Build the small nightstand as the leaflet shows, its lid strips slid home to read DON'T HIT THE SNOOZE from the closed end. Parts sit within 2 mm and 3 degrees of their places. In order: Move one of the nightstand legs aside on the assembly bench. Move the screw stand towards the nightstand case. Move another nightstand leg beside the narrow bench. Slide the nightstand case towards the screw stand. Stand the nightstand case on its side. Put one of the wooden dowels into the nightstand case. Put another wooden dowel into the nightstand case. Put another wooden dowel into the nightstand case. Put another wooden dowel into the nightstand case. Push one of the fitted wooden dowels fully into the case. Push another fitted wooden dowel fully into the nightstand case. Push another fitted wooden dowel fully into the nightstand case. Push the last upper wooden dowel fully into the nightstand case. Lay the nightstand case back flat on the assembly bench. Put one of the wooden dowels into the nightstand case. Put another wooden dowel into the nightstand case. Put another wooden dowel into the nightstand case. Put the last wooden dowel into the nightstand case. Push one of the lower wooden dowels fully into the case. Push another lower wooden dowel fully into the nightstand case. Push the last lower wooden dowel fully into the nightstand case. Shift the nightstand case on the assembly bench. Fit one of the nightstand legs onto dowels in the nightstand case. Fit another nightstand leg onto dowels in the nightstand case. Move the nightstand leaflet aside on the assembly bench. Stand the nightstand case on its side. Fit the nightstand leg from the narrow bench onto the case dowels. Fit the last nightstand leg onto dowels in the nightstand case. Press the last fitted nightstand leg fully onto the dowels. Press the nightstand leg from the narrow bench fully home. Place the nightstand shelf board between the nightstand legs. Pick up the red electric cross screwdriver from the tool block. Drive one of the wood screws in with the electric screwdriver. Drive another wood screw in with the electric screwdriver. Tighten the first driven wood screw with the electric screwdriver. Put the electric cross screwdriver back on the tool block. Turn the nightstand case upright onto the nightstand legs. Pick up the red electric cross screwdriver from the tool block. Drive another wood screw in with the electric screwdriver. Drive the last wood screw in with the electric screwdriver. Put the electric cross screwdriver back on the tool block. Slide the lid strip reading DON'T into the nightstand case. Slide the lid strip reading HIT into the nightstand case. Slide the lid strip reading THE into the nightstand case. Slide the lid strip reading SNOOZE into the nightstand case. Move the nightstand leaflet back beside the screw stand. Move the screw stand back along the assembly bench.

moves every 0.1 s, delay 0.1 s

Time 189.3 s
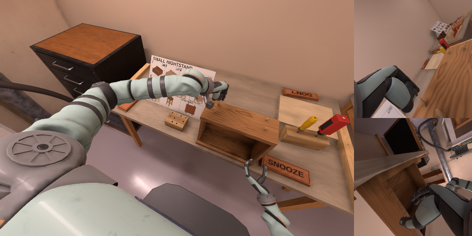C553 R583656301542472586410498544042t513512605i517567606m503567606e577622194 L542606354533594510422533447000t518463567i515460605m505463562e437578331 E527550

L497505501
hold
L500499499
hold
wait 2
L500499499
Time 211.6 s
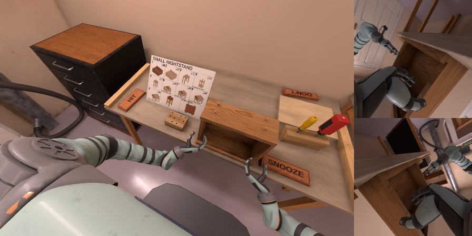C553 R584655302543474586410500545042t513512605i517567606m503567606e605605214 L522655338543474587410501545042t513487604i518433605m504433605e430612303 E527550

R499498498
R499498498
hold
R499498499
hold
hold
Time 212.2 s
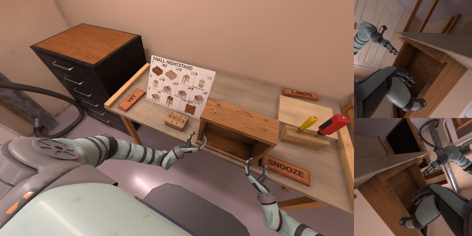C553 R583655302543474586411500545042t513512605i517567606m503567606e605605214 L522655338543474587410501544042t513487604i518433605m504433605e430612303 E527550

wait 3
R504495509 L504495510
R509492520 L509492521
R512491526 L512491526
R512491526 L513491526
R511491523 L512491523
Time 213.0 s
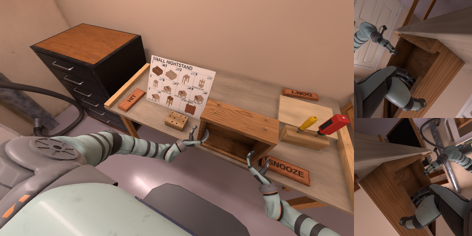C553 R588652312543474586411500545042t513512605i517567606m503567606e606604220 L527652348543474587410501544042t513487604i518433605m504433605e436610307 E527550

R509492519 L509492519
R507493514 L506494514
R505494510 L504495509
L502496505
R500498501
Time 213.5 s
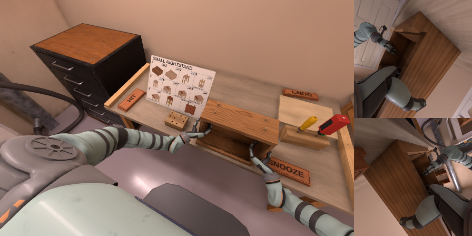C553 R592649319543474586411500545042t513512605i517567606m503567606e606602224 L530650356543474587410501544042t513487604i518433605m504433605e440608310 E527550

hold
hold
Rt500503500i500497500m500497500 Lt500498500i500502500m500503500
Rt500505500i500495500m500494500 Lt500495500i500505500m500505500
Rt500505500i500494500 Lm500505500
Rt500505500i500494500m500494500 Lt500496500i500504500m500505500
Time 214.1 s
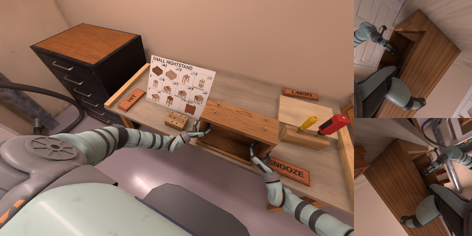C553 R592649319543474586411500545035t513515605i517563606m503563606e605602224 L530650356543474587410501544036t513485604i518436605m504436605e440608310 E527550

Rt500504500i500494500m500494500 Lt500496500i500504500m500505500
Rt500504500i500493500m500494500 Li500504500m500505500
Rt500504500i500493500m500494500 Lt499496500i500504500m500505500
Rt500504500i500493500m500494500 Lt499496500i500504500m500505500
Rt500505500i500493500m500494500 Lt500496500i500504500m500505500
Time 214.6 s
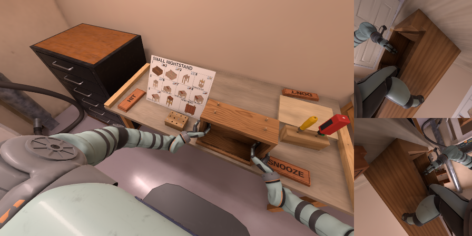C553 R592649319543474586411500545020t513521605i517553606m503554606e605602224 L530650356543474587410501544024t513479604i518442605m504444605e440608310 E527550

Rt500505500i500498500m500494500 Lt500496500i500504500m500505500
Rt500505500i500499499m500499499 Lt500496500i500504500m500505500
Rt500505500 Lt500496500i500504500m500501500
Rt499505500 Lt500495500i500504500m500500499
Rt500507498i500493498m501495499 Lt500495500i500505500
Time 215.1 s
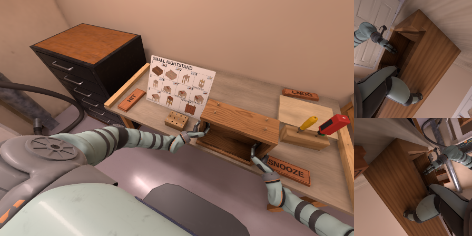C553 R592649319543474586411500545011t513527605i518552606m503552606e605602224 L530650356543474587410501544013t513474605i518448605m504448606e440608310 E527550

Rt502522491i499482493m501489496 Lt500499500i500501500m500502500
Rt505534480i499473487m501484493 Lt502484494i499510496m500507498
Rt506538476i499472484m500484491 Lt504470485i499520490m500512495
Rt506538476i499472484m500483491 Lt506462476i499527485m500516492
hold
Rm503484492 Li502527485
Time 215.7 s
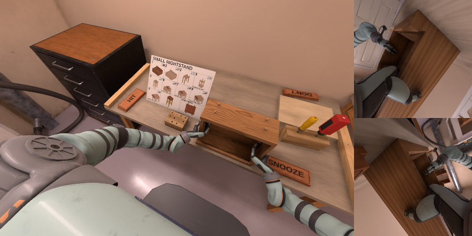C553 R592649319543474586411501545007t513530604i517549605m503550605e605602224 L530650356543474587410501544007t512470604i515450605m501450605e440608310 E527550

hold
L500498499t506463476
hold
R500496499 L500496499
R500484499 L500483499500500500500
R500471499499501500500 L500470499499500500500
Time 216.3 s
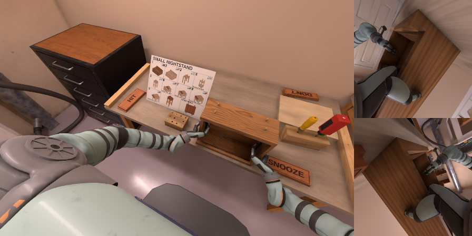C553 R592649319543474587410500545007t514530604i518549605m504550606e606602224 L530650356543475587410500544007t512470604i517450605m499450605e440608310 E527550

R500469499495501503500e521476494 L499470499495500502500t504463477m505516492
R499474498490500506500 L498476498489500505500
R499481498487500507500 L498483499487500506500e486484511
R499487498486500507500 L498489499486500506500e491486510
R500490499486500507500 L499493499486500506500
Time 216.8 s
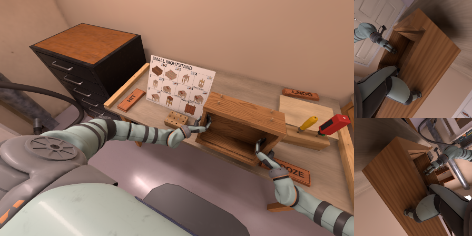C553 R592639319545491589411501545007t515530604i518549605m505550606e616591220 L530639355544491589410500544007t513470604i517450605m500450605e429601315 E527550

R500491500487500507500 L499494500486501507500
R500491500487500507500 L499495499486501507500
R500493499486500507500 L499495498486500506500
R500494499486500507500 L499496498486500506500t503463477m504517491
R500495499486500508500 L499497498486500506500
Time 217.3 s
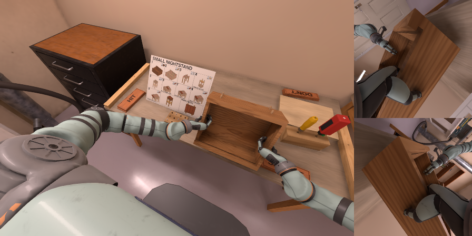C553 R592637319544524586411501545007t515530604i518549605m505550606e622579219 L530640355543524587411500545007t513470604i517450605m500450605e425592321 E527550

R499497500486500508500 L499499499486500506500
R500498500486500507500 L499500498485500507500t501463477m498514493
R500498500486500507500 L499501498485500507500
R499499500486500507500 L499502498486500507500
R499501500486501507500 L499504498486500507500
